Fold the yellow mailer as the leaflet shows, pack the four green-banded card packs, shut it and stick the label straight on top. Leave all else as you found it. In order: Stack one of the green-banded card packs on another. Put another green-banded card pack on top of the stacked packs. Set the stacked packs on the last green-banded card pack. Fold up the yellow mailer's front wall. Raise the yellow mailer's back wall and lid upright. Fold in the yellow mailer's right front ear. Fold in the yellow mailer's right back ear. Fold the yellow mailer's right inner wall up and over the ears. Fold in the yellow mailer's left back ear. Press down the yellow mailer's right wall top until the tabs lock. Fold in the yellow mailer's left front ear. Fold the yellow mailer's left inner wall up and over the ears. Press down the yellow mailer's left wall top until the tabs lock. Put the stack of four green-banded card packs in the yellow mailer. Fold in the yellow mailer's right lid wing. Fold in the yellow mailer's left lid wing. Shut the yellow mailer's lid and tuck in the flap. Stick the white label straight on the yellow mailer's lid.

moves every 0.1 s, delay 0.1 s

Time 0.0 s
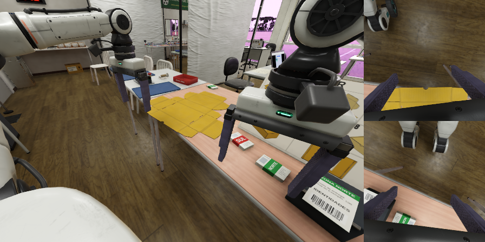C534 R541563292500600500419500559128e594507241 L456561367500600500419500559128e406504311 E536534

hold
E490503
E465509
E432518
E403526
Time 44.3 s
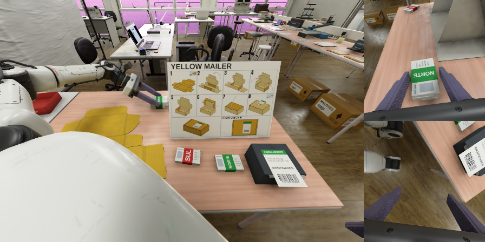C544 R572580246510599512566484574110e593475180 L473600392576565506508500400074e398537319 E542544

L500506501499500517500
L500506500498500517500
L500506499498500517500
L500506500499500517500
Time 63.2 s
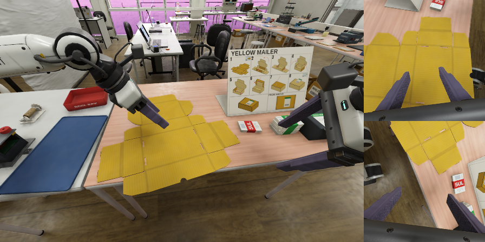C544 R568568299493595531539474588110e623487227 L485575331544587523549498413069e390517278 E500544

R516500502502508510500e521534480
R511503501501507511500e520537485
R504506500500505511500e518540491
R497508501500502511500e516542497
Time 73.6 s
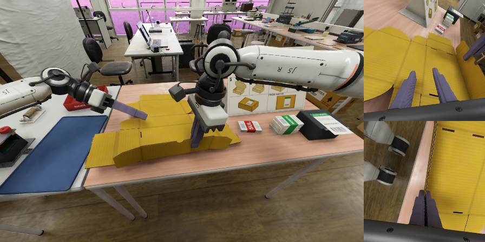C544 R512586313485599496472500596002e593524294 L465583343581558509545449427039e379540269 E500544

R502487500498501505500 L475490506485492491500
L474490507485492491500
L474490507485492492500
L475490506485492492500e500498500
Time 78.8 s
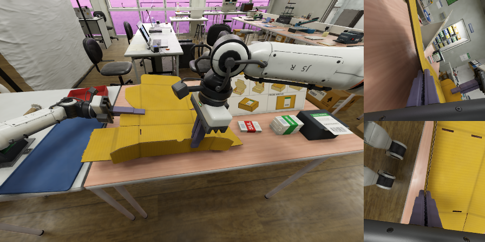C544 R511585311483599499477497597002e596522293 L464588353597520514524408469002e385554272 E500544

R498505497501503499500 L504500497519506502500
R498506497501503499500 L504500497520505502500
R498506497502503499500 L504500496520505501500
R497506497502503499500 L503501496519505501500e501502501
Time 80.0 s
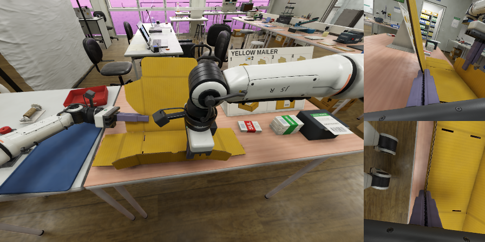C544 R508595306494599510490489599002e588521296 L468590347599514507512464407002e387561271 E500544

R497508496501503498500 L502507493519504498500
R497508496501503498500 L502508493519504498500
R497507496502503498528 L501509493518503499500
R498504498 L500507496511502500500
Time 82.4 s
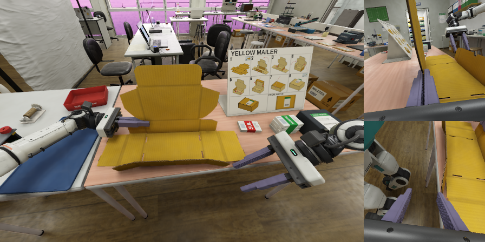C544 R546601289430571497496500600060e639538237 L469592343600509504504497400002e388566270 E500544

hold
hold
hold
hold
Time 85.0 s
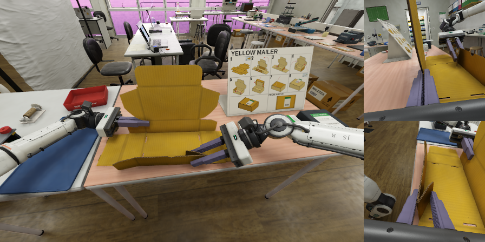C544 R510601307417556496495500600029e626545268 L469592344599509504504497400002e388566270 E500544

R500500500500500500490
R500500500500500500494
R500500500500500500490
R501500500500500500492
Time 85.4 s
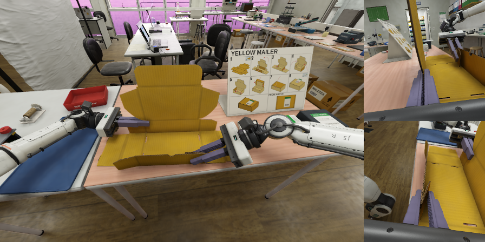C544 R510601308417556497496499600010e626545268 L469592343600509504504497400002e388566270 E500544

R500500499499499500495
R500500499499498500535
hold
hold
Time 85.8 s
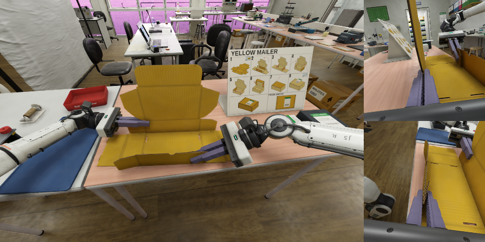C544 R511601308417556497496499600009e626545267 L469592343600509504504497400002e388566270 E500544

hold
hold
hold
hold
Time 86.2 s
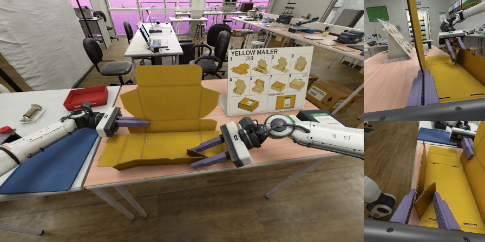C544 R511601307417556496495500600044e626545267 L469592343600509504504497400002e388566270 E500544

hold
hold
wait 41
R500501501
R504501504
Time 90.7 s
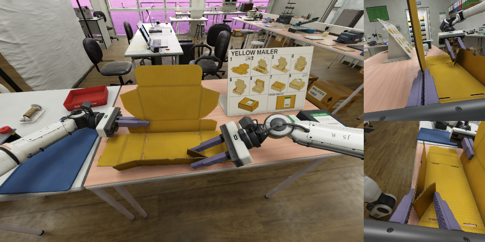C544 R511601307417556496495500600044e626546268 L469592343600509504504497400002e388566270 E500544

R512500507
R528500508e510496486
R542501510500500500490
R543500521500500500460
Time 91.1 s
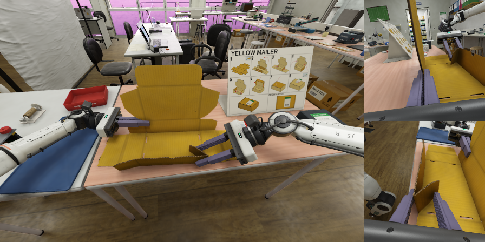C544 R517601310417556496495500600044e628545265 L469592344600509504505497400002e388566270 E500544

R538500533500500500460
R532500540500500500460
R529501542500500500479
R527501544
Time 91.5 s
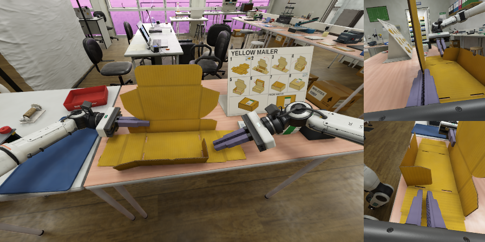C544 R534601323417556496495499600000e629546263 L469592343600509504504497400002e388566270 E500544

R524500545
R515500549e473501533
R503501549
R483501537
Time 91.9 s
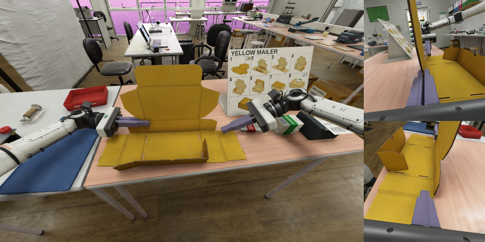C544 R544601343417555496494500600000e620548275 L469592344600509504504497400002e388566270 E500544

R467501519
R468501491
R475500467
R475500459
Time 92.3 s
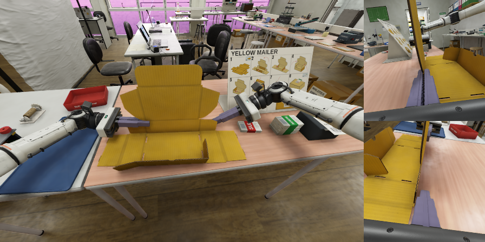C544 R534601350417556495494500600000e611549283 L470592343600509504504497400002e388566270 E500544

R467500463
R458500477e498496503
R456501494
R468500515
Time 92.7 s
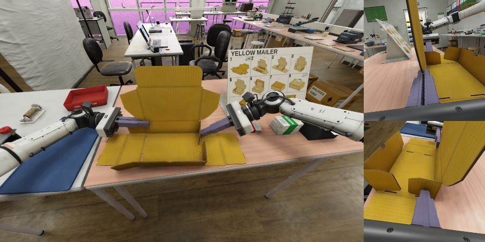C544 R520601336417556497496499600000e617547277 L469593343600509502502497400002e388566271 E500544

R486500529
R497499522
R502500506501500500500
R514500488505498500500
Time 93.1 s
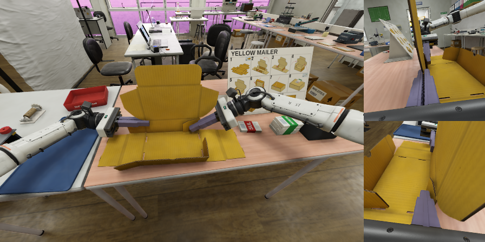C544 R511601343417556495494500600000e608548285 L469593344599509506506497400002e388566269 E500544

R528500474509495500500
R538500471511493501500
R543500476512491501500
R545501482512491501500
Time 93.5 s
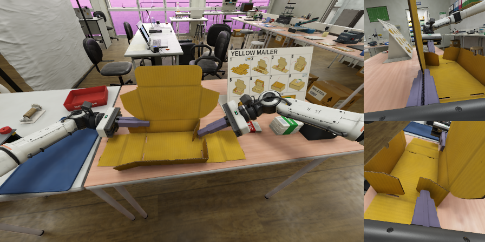C544 R522601335417556497488488599000e619548276 L469593344600509504504497400002e388566270 E500544

R545501485512491500500e520496474
R544502487513490500500e516494478
R543501489513490500500e513496480
R544502490513490500500
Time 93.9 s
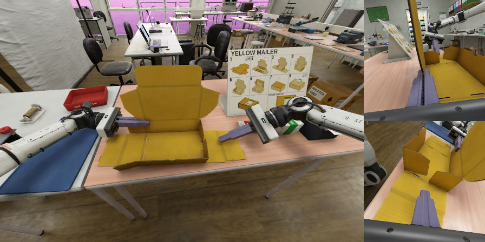C544 R541601328417556497475469592000e628547263 L469593344600509504504497400002e388566270 E500544

R544502491514490500500
R542502491514490500500
R537502492513490500500 L500500499500501499500
R521503495512491500500 L498494499500501496500
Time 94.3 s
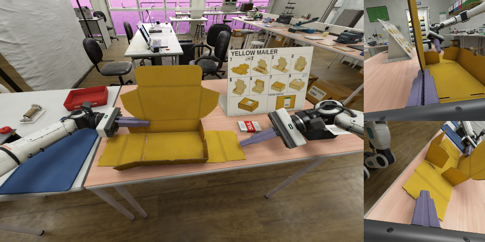C544 R561602323418557497463450578000e633546254 L469593344600509504504497400002e388566270 E500544

R504504499512492500500 L496487500500500492500
R498503500508494500500 L494483501501500490500
L495483500501500490500
L497489500
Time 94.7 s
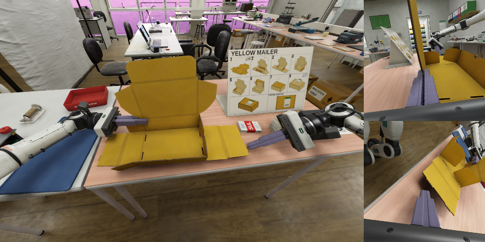C544 R566603322418557496454438564000e634547253 L468588343600500504504497400002e389568270 E500544

hold
hold
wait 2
L500500500501500499500
R499500499
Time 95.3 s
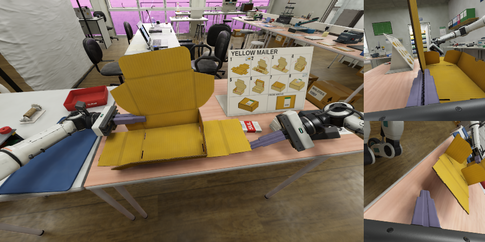C544 R566603322418557496454439564000e634547253 L467585343600495504504497400002e389568269 E500544

hold
R500500499
L500500500500500499500
hold
R498500499500499500514 L501500500
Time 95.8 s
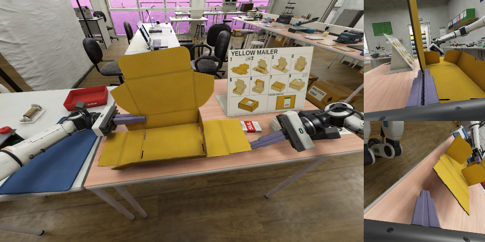C544 R566603322418557496454439564000e634547252 L467586343600495504504497400002e389569269 E500544

R484498494501494500500 L502504501498500502500
R470496488503489500540 L503509503495500504500
R474491484501488502540 L503512504494500505500e501494506
R484486482498489504540 L503513503494501506500
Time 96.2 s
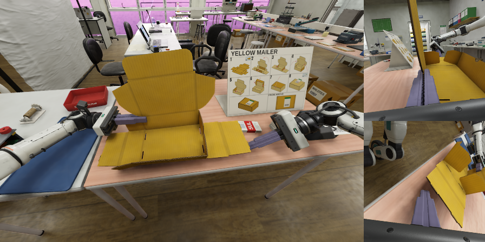C544 R559602319419557490449437559000e633547255 L468587344600498504504493400002e389568270 E500544

R484482484496491506540 L504512503494501506500
R479479485495491507540e494499512 L504511503495500506500
R474480487494490508535 L503507502497500504500
R472484489494490508520
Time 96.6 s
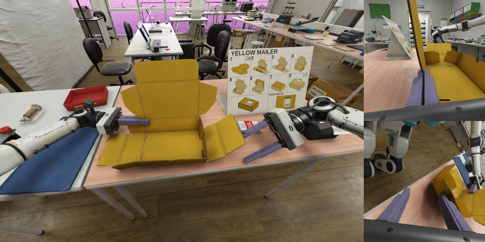C544 R551595312417550475445436554079e631548258 L469592345600507502503484401002e390566273 E500544

R470491490495492507500
R467495490495495506500 L499502500501499501500
R462496491494499505500 L499502498505498501500
R458496492494501503497 L499501496509498501500
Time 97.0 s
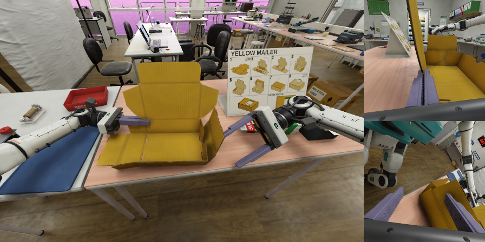C544 R538590307416538462446434553099e626551266 L470593345600508501503483401002e391565274 E500544

R461497493494502502500e491505511 L499501496510499500500
R467498495495502503484e491504511 L500501496510499500500
R472499498497501503500
R474501499500499502488 L502502500504498501500
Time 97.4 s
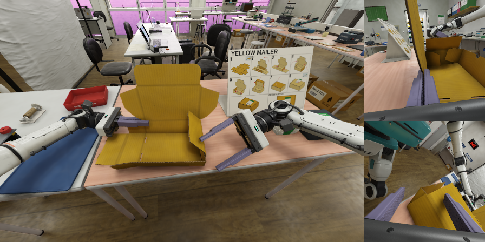C544 R522588304413531461450437560084e622554270 L469592343600508502502495400002e389566271 E500544

R482501503504498500500
R493503506508498499492
R497503509511498499500
R497503510512498499500
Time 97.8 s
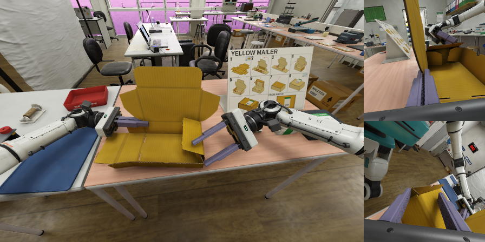C544 R515588305414531459450433555065e619555274 L469592343600509502502498400003e388565271 E500544

R498503509508499499500
hold
hold
hold
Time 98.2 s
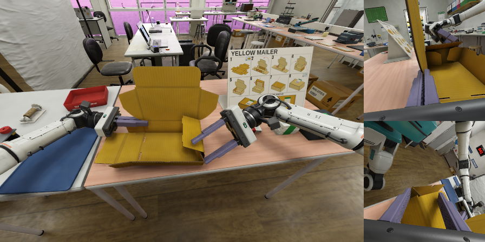C544 R515588306416536459446430547065e618554275 L468592344600509503503499400002e388565271 E500544

hold
R496508505502503493492 L507501498499499500500
R496513505501504486490 L507501499498499499500
R496517505499504482500
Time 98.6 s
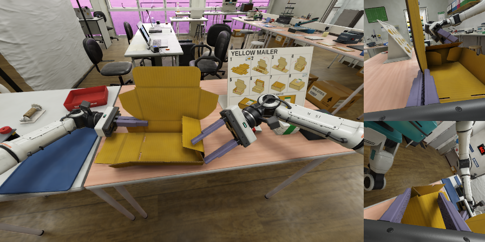C544 R515589306418540459444432547064e617553276 L468592344600509503503499400002e388565271 E500544

R496517505499504482506
R498521504500505481500e493484510
R500526504501505479510e492481511
R506529500503503477500e492482510
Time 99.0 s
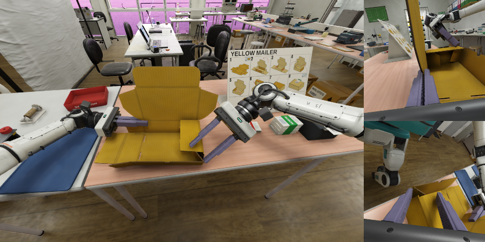C544 R514591307428558462431447549064e615546280 L468593344600509503503498400002e389566272 E500544

R513531499504502476496
R519534500504501475500
R523536504505501473488
R520538516506500473500
